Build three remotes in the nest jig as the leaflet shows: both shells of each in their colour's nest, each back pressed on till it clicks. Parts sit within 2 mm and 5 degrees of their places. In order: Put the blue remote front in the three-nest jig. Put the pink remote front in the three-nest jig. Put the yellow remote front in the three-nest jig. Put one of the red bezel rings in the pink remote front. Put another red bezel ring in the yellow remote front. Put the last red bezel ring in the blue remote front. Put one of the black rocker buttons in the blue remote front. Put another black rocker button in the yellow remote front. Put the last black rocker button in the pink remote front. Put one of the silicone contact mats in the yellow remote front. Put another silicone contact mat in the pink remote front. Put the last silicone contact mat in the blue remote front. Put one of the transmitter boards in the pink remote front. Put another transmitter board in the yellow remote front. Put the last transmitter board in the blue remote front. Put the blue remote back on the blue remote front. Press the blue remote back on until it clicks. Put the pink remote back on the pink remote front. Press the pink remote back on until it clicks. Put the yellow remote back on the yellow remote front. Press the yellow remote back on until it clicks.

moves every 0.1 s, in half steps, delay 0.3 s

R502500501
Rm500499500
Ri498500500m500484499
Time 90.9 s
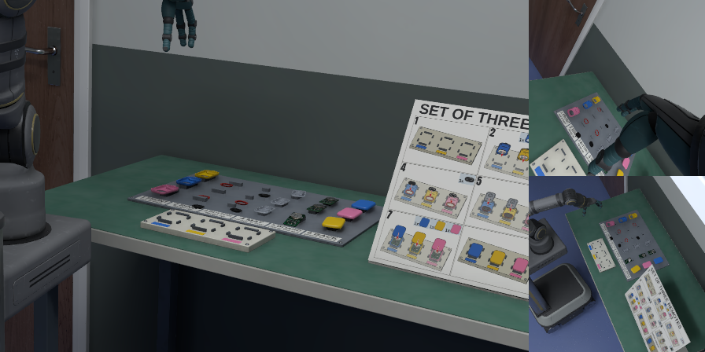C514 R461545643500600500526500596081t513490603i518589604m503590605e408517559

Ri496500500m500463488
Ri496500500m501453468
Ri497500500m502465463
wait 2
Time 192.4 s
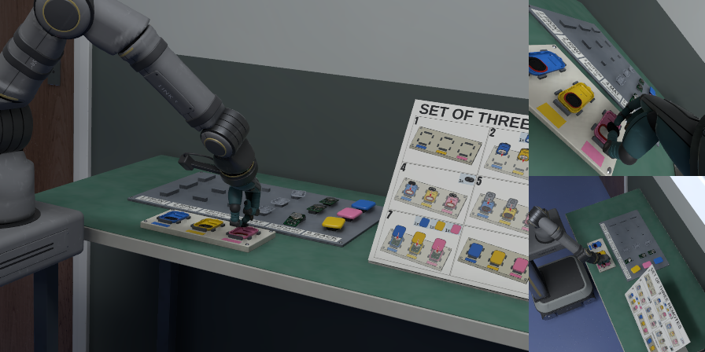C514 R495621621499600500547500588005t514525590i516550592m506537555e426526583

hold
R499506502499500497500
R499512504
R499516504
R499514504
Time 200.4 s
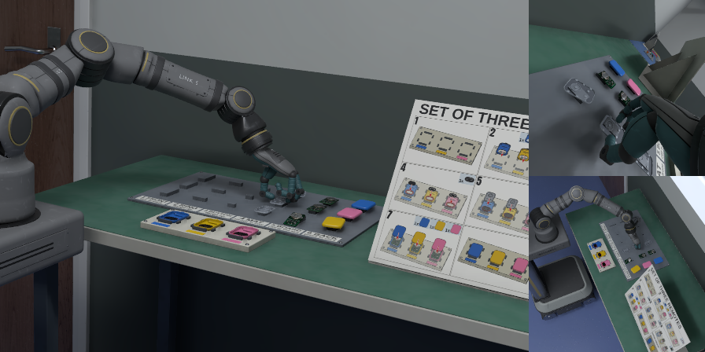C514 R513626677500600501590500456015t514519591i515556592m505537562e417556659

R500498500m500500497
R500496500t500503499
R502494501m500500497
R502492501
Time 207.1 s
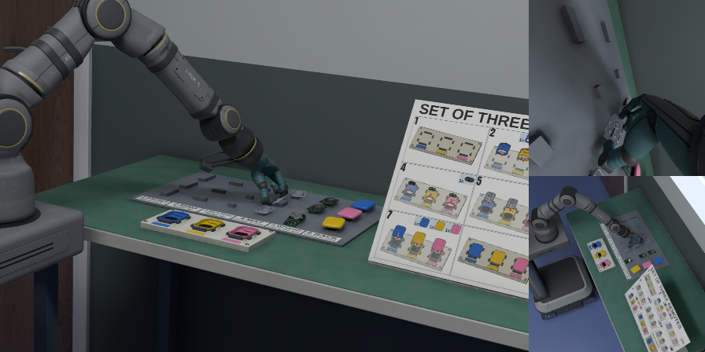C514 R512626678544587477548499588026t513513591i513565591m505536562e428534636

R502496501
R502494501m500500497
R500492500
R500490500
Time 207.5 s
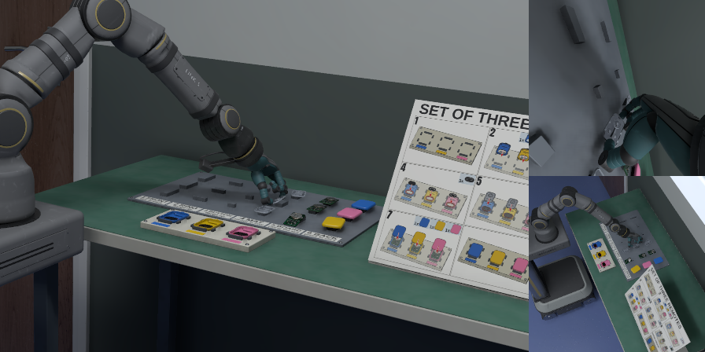C514 R512626678544587477548499588025t513514590i513565591m505537558e428534636

R500492500m500501498
R500494500
hold
R500498500
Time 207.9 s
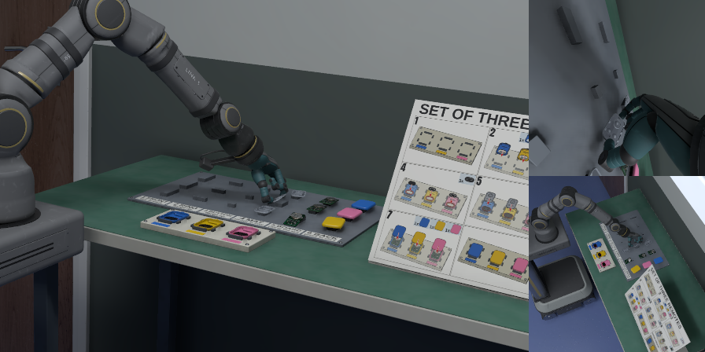C514 R512625678544587477548499588025t513514591i513565591m505537555e428533635

hold
hold
R500492500
R500484500
R499472497
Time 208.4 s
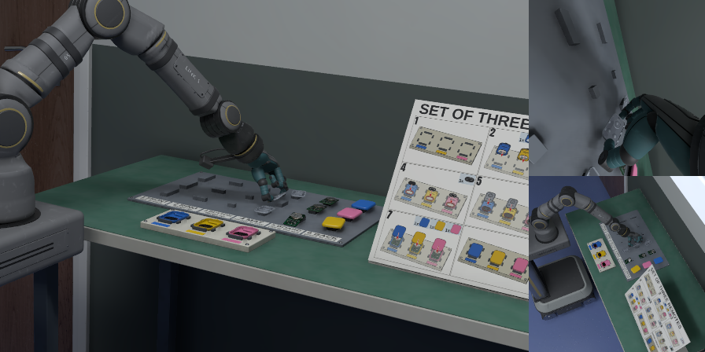C514 R512624678544587477548499588025t513514591i513565591m505538554e428533635

R495464492501500503500
R481458471505500508500
R467460446507500516500
R452466424511500521500
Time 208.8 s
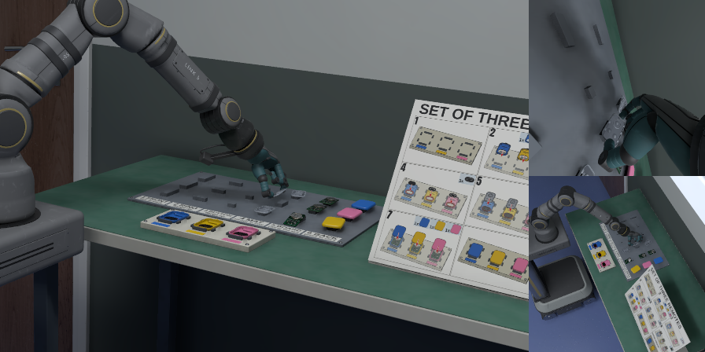C514 R512621678544587477548499588025t513514591i513565591m505538554e427532634

R441476408513498527500
R433484401514498529500
R428490397516498530500
R427496394516498530500
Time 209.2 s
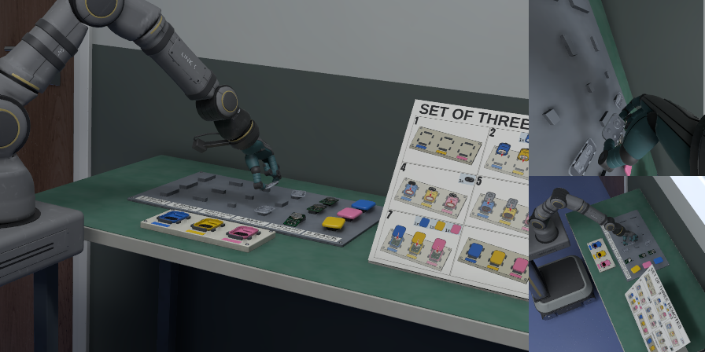C514 R507617671538590480548500588025t513514591i513565591m505538554e427526622

R426500392518498531500
R427508390518498531500
R428514393518498531500
R438518405515498527500
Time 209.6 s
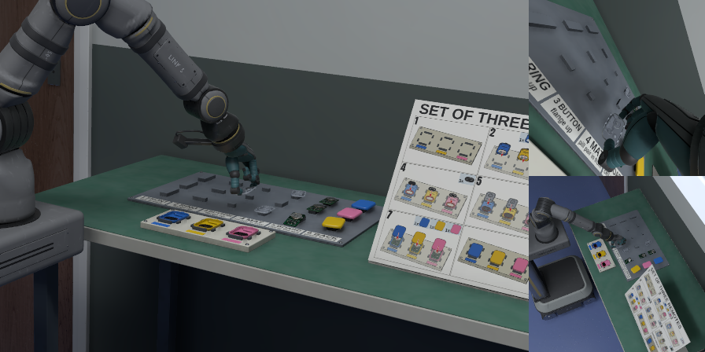C514 R494616653521597488548500588025t513514591i513565591m505538554e426522598

R449520422513500522500
R464520449509500516500
R479518472
hold
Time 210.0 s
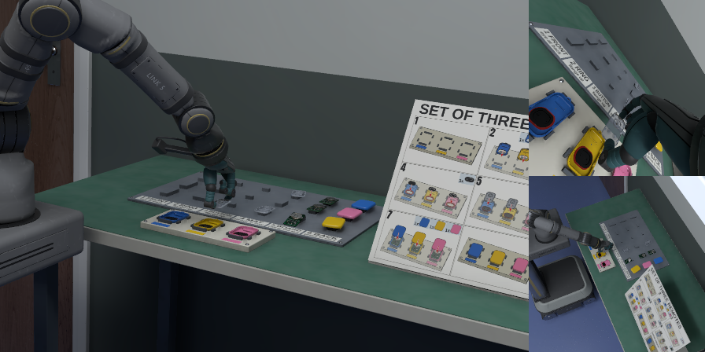C514 R483618636506600497547500588025t513514591i513565591m505538554e421526576

R498506495501500503500
R500502500
hold
hold
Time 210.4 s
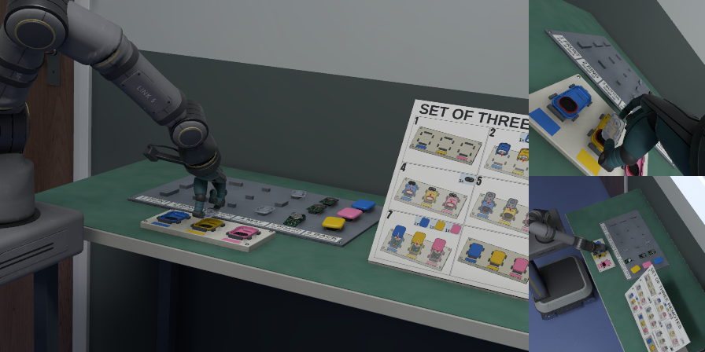C514 R479621631501600500547500588025t513514591i513565591m505538554e419529568

hold
R502508501500494500500
R501516503500490500500
R501520503500490500500
R501518503
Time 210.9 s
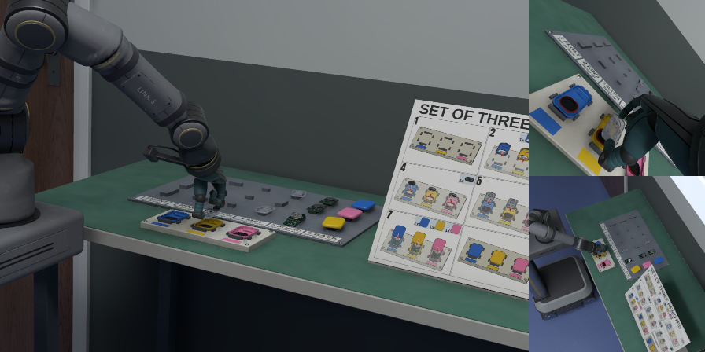C514 R479621631500600500547500588025t513514591i513565591m505538554e419529568

hold
hold
R500502500
hold
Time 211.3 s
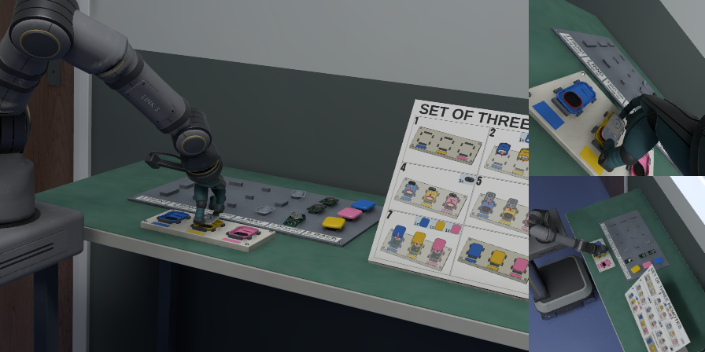C514 R479624631500600500543500590025t513514591i513565591m505538554e421532567

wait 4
Rt500502500i500498500
Rt500501500i500499500
Rt499499500i500501500
Rt500498500i500502500
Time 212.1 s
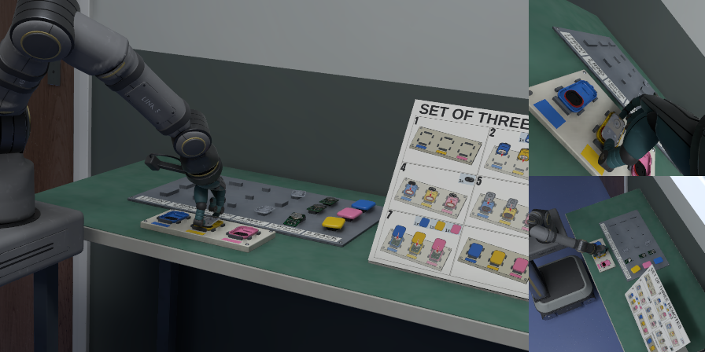C514 R479624631500600500542500591025t513514591i513565591m505538554e421532567

Rt499497500i500503500
Rt500497500i500503500m500500501
Rm500499504
Rm500499506
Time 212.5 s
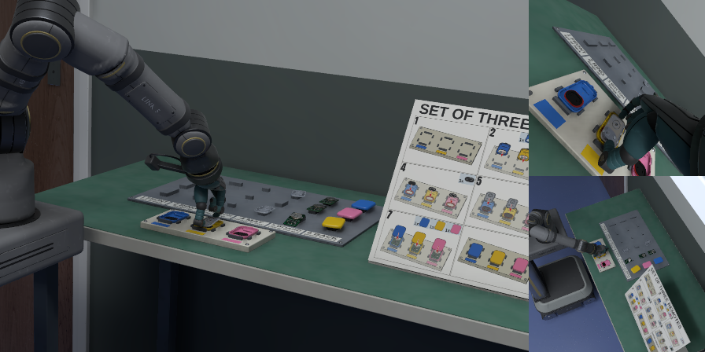C514 R479624631500600500542500591027t513512591i513567591m505538554e421532567

Rt500499500m500499506
Rm500500504
R500496500m500500503
R499488502
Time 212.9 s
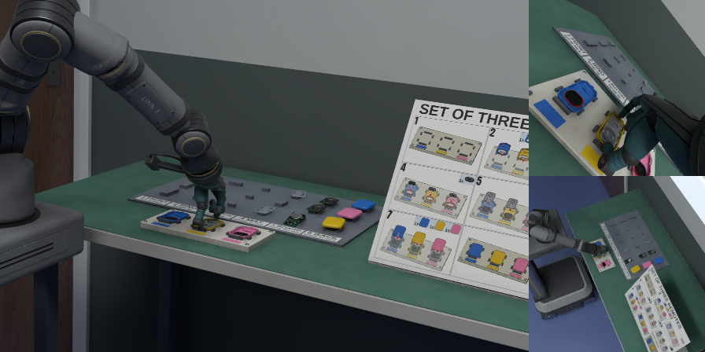C514 R479624631500600500542500591031t513510591i513569591m505536558e421532567

R499482502
R499482502
R500486500
hold
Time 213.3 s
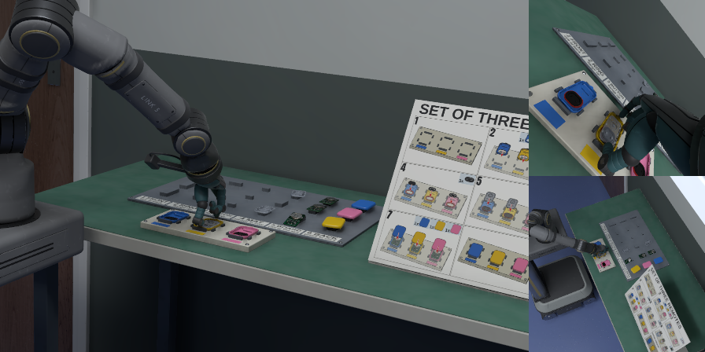C514 R479623631500600500542500591031t513509591i513569591m505536562e421532567

hold
hold
R501500503
hold
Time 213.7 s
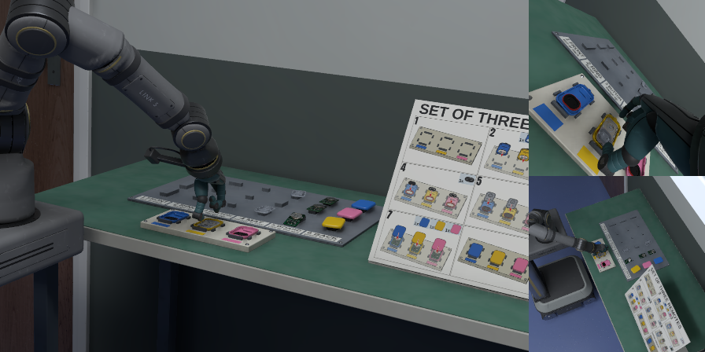C514 R479621631500600500542500591031t513509591i513569591m505536562e419531567

hold
Rt500506499i500495500
Rt501511499i501489500
R502502501t501512500i501488500
R502504501500498500500t501510500i501489500
Rt501506500i500495500
Ri500497500
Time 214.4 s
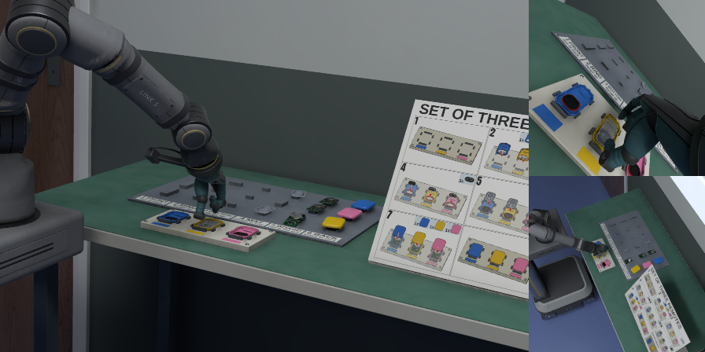C514 R479621631500600500542500591021t513516590i514562591m505536562e420531567

R502502501t500499500
Rt500498499i501493498m500500499
Rt500498500i500499500m499500500
Rt500502499i500498499
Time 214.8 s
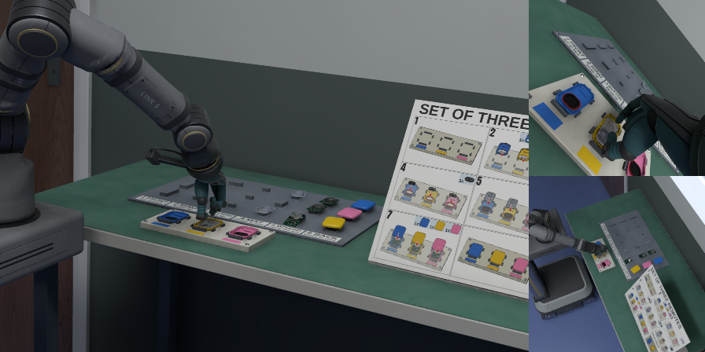C514 R479622631500600500542500591009t514524591i515555592m505536562e420531566

Rt501509497i501495497m500500498
Rt501502500i500501500m500500501
Rt500500501i499503501
Ri499505502
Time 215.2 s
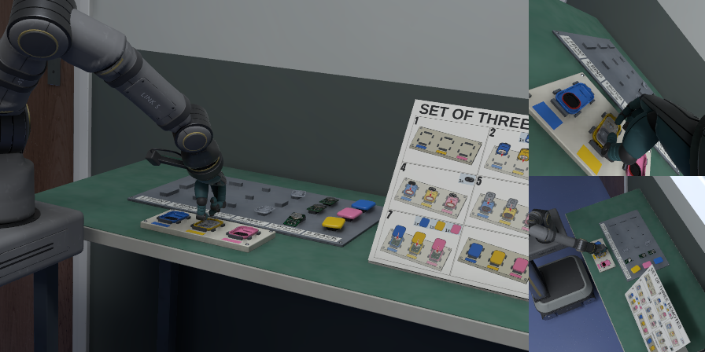C514 R480622631500600500542500591008t514524590i515551591m505536562e420531566

R500502500
R499506502500498500500
R499512502497496501500
R499514502
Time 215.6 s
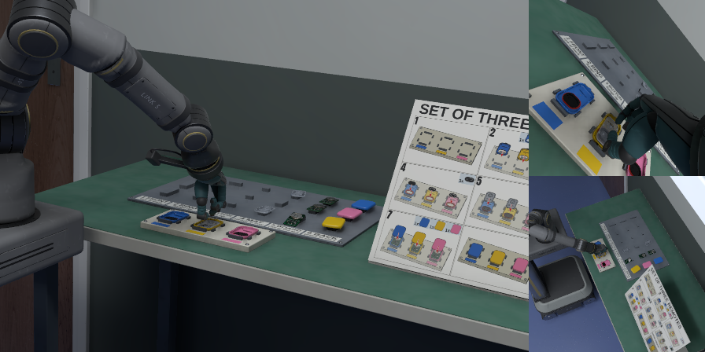C514 R480622631500600500542500591007t514525590i515553591m505536563e420531566

R500514500
R500510500500500500500
R500508500
R501506503
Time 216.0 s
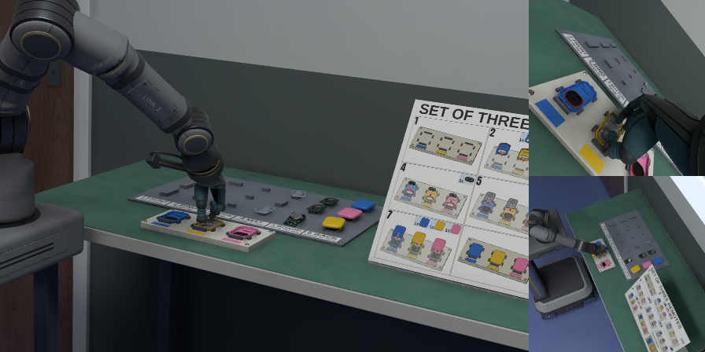C514 R479624631500600499540501592007t514525590i515554591m505536563e421532566

R501504503
R501504503500506500500
R500502500500512500500i500500501
R500502500500518500500
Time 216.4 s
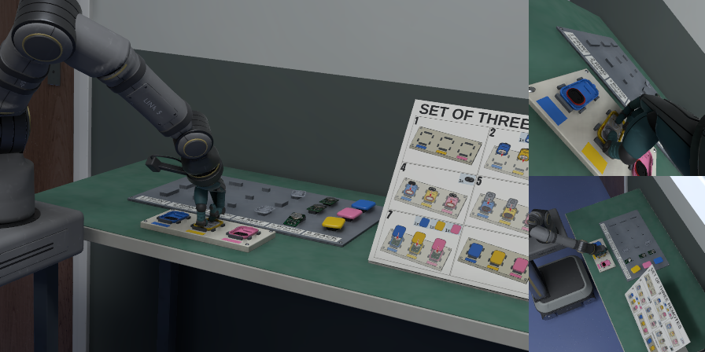C514 R479625631500600500540500592007t514525590i515554591m505536563e422533566

R500502500500520500500
hold
hold
R499498502t501500501
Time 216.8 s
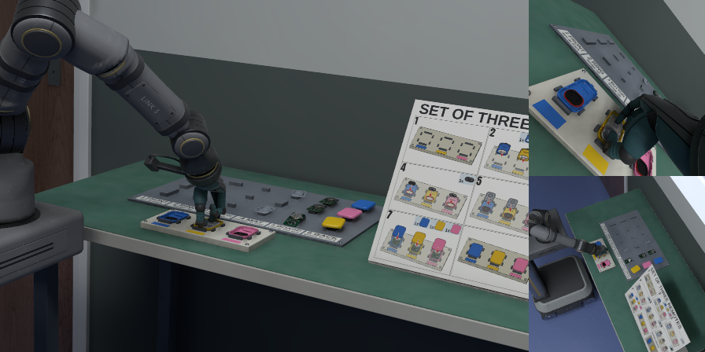C514 R479625631500600500546500589007t514525590i515553591m505536563e422531567

R499492502i499501502
R499484502
R501480503
R501482503t500500499i500500499
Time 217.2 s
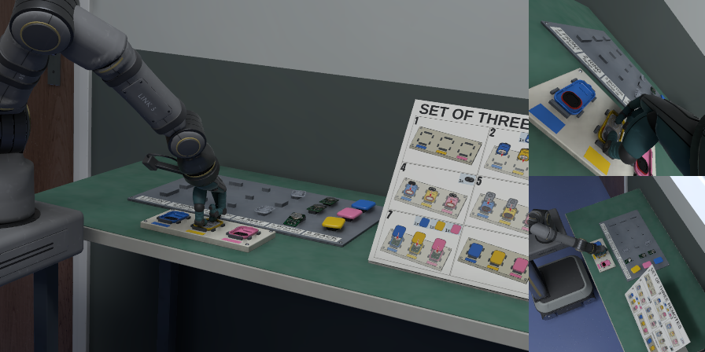C514 R479625631500600500550500586007t515525591i515553591m505536563e421530569

hold
hold
R500498500
R500500500
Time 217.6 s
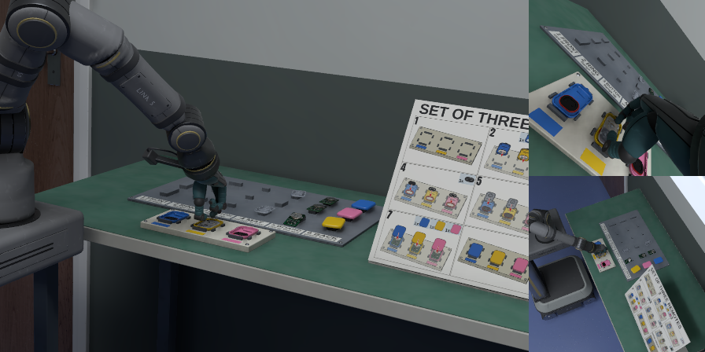C514 R479622631500600500550500586007t515525591i514554592m505536563e419529569

hold
Rt499497501i499503500
R501494503t499491501i499508500
R504488506500504500500t499490501i499509499
R517482524500512500500t499492501
R530480544500524500500t499496500
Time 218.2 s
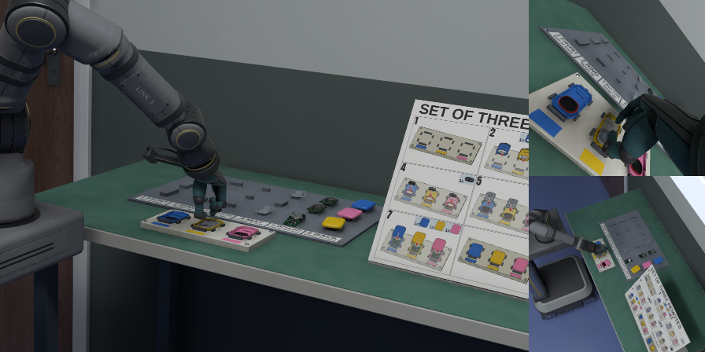C514 R479622631500600500550500586008t515525590i514555592m505536563e419528569

R548486570498536499500
R562492589498546499500t500500499
R569494600498552499500
R570494600501552498500e525484656
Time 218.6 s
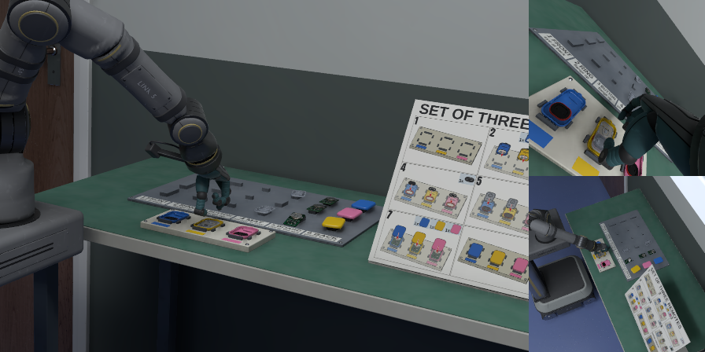C514 R481620634500600500555500584023t514515592i514563591m505536563e419526573

R569492600501552496500e516496652
R570492600500552496500e510510650
R572494603500554496500e506522650
R578494610500556496500
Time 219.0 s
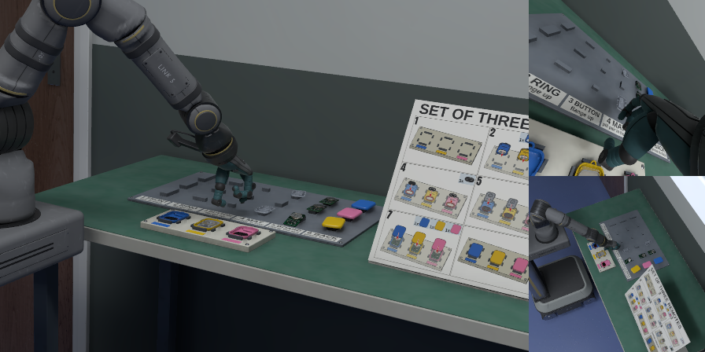C514 R489620646498600499572502569023t514515591i513564591m505536563e425522595

R584494616500562496500
R589496625498566495500
R590500632498568495500
R584506627498564495500
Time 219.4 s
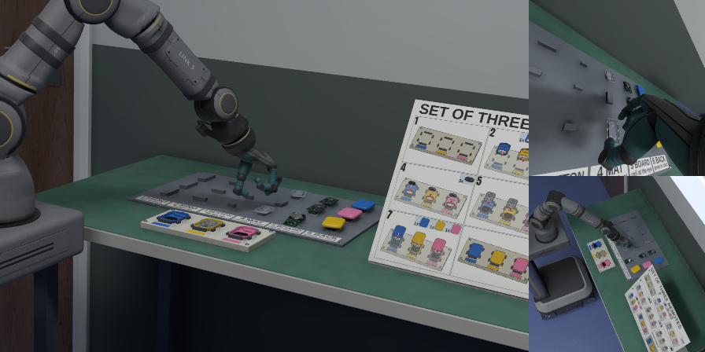C514 R502619664498600500591502542023t514515591i513564591m505536563e427524618

R569512609497554497500
R548518581499542497500
R528520549
R512516524501514498500
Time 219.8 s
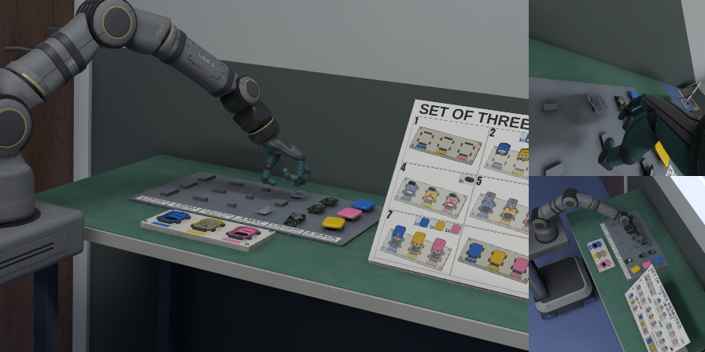C514 R515619681499600500599501512023t514515591i513564591m505536563e431540639

R505510508
hold
hold
hold
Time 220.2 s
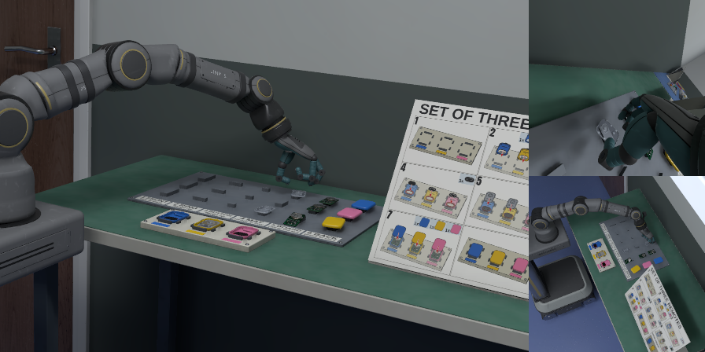C514 R523621694499600500599501489023t514515591i513564591m505536563e436558647

hold
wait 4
R500508496
R498516495503498499500
R498520495
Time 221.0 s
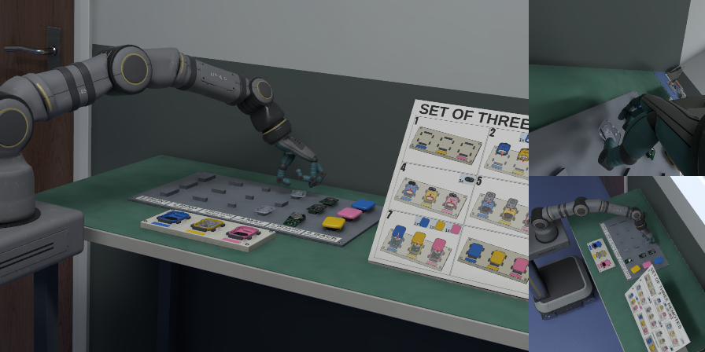C514 R523622694500600500599500488023t514515591i513564591m505536563e436559647

R499516497
R500510500500500500500
R500506500
hold
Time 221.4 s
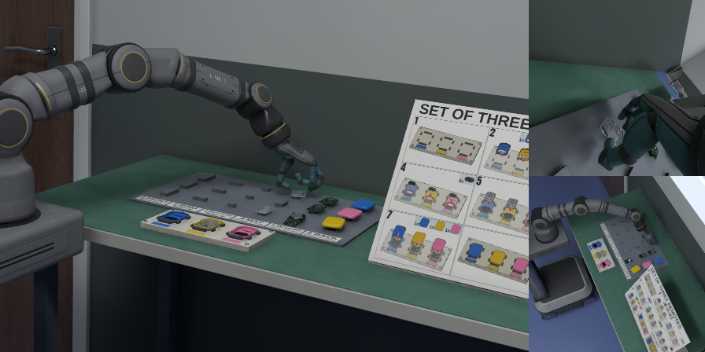C514 R523624694500600501599500489023t514515591i513564591m505536563e436558647

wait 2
Rt500505500i500496501
R500500500
Ri500495501
Rt501503500i501495500
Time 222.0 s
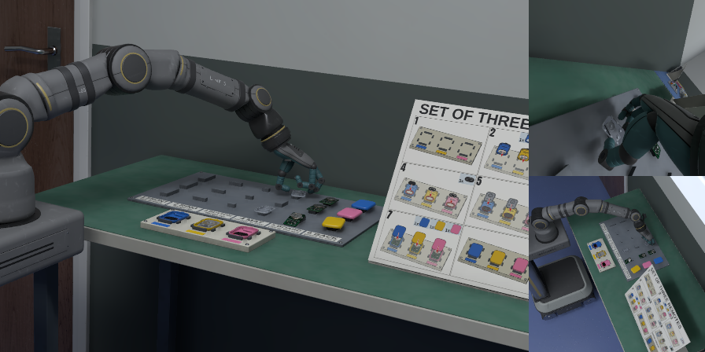C514 R523625694500600501599500489023t514515591i513564591m505536563e436559648

Ri501494500
Ri501494500
Rt499499499i500498499
Rt499502499i500497498m500500498
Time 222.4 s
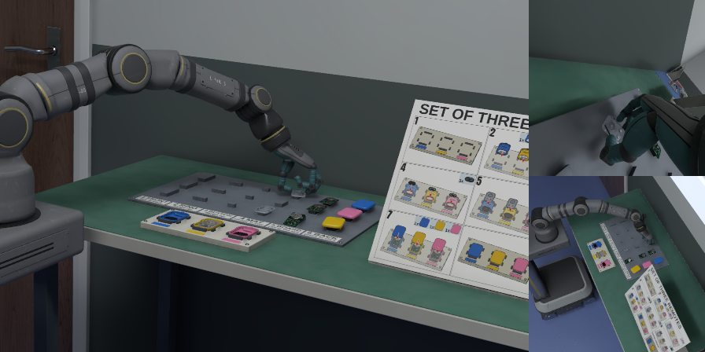C514 R523625694500600501599500489015t514520591i514558592m505536563e436559648

Rm500500497
Rt501505498i501495498
R500498500m500500497
Rt500504498
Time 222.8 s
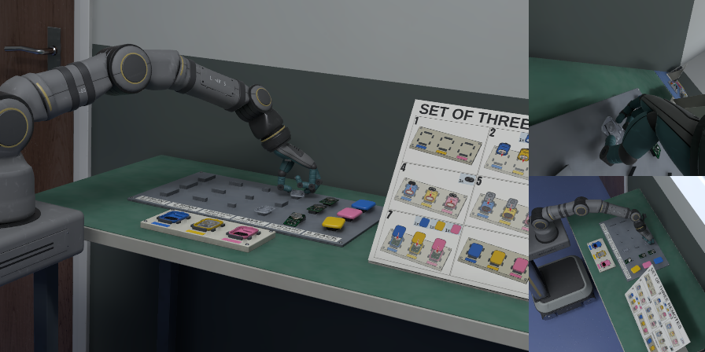C514 R523625694500600501599500489015t514519591i514556592m505536563e436559648

R500496500m501500497
R500494500
R500492500
R500490500m500500498
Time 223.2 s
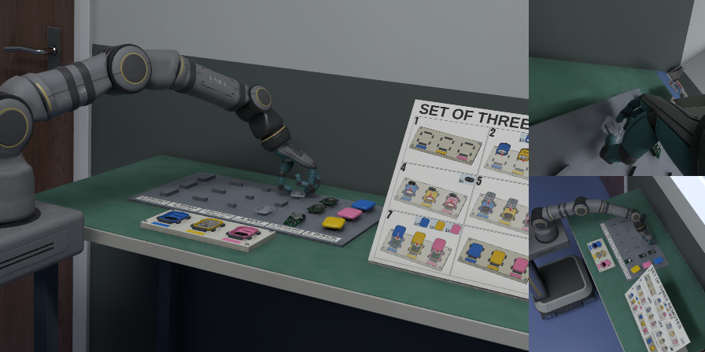C514 R523625694500600501599500489014t515520591i514557592m505536559e436559648

hold
R500494500
Rm500501499
hold
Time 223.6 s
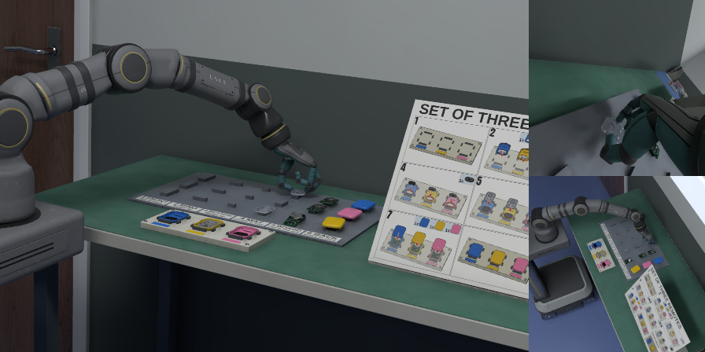C514 R523624694500600501599500489014t514520591i514557592m506536556e436558647

hold
R500492500
R500486500
R499476497
R497472490
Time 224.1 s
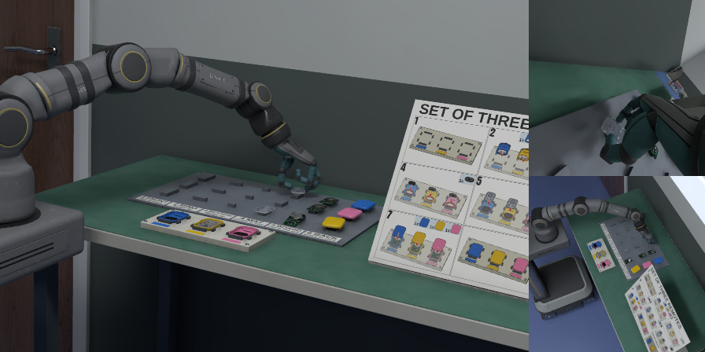C514 R523624694500600501599500489014t514520591i514557592m506537555e436558647

R489474468500504500500
R479480443500508500500
R469486415500512500500
R460492394499516502500
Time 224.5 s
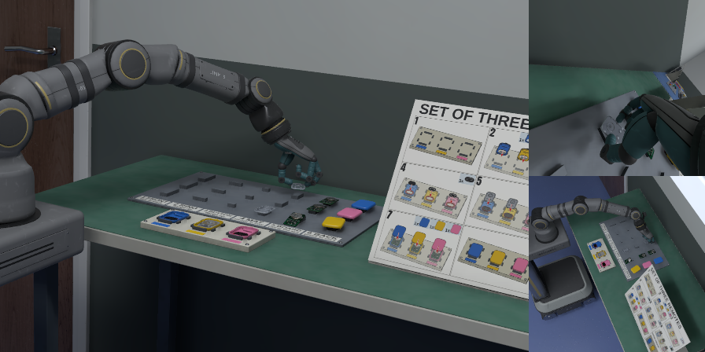C514 R522621694500600501599500489014t514520591i514557592m506537555e435556647

R455496384499518502500
R453498379499518502500
R453500377497518501500
R452500376497518501500
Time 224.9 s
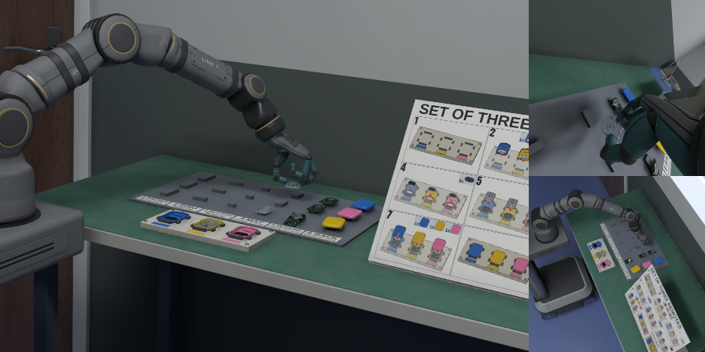C514 R519618683501600501599500484014t514520591i514557592m506537555e430544644

R452500376497518501500
R452500376499520502500
R453500377499518502500e468456460
R453500377499518502500e468460460
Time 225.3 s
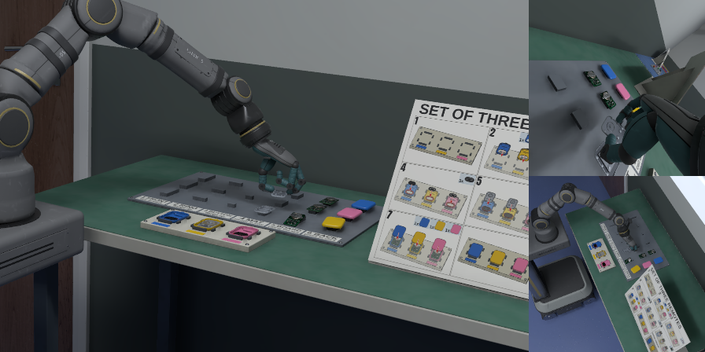C514 R511618663500600501597500474014t514520591i514557592m506537555e423532639

R453500379499518502500e470464461
R453502383497518501500e473470466
R460508399497516501500
R469512419498512499500
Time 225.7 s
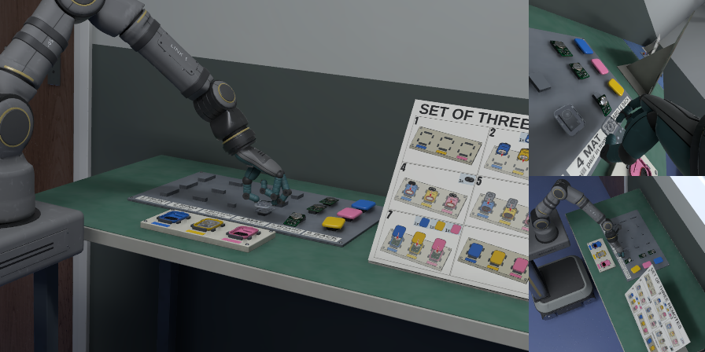C514 R505618646500600501594500466014t514520591i514557592m506537555e417525633

R482514448500508500500
R489512472
R495508490
hold
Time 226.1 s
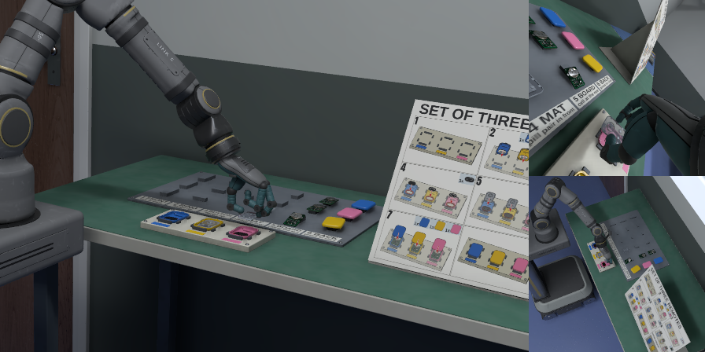C514 R498619628500600500590500457014t514520591i514557592m506537555e413521629

R500502500
hold
hold
hold
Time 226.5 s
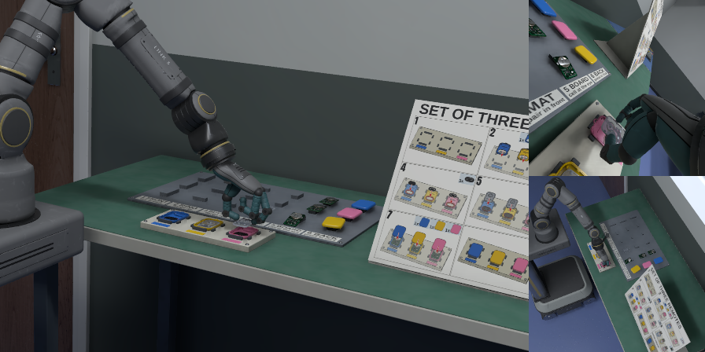C514 R496621623500600500589500455014t514520591i514557592m506537555e413521629

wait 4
R501508503500502500500
R500516504
R500520504
R500516504
R501510503
